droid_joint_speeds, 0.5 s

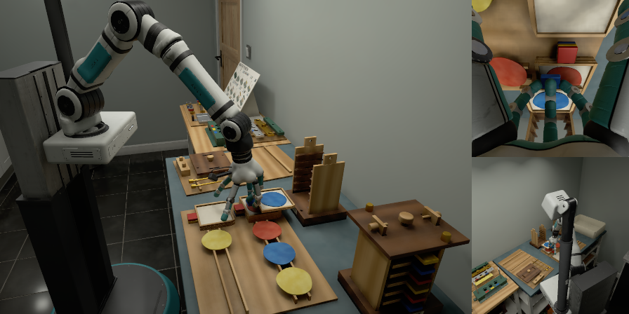R joints 20 39 98 9 34 -79, 630 -179 71, 18 3 -98, 60 79 13, 87, tips 0 -125 123, 112 -36 129, 15 16 146, 5 -6 133, -20 -9 147. Torso joints 752. Base. Camera 619 -1053 647, -4 90 -44, 100 4 -1

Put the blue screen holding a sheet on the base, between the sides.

[-0.04, 0.08, -0.14, -0.02, 0.05, 0.07, 0.54, 0.000, 0.000, 0.000, 0.000, 0.000, 0.000, 0.000, 0.000, 0.000, 0.000, 0.000, 0.000, 0.000, 0.000, 0.000, 0.000, 0.000, 0.000, 0.000]
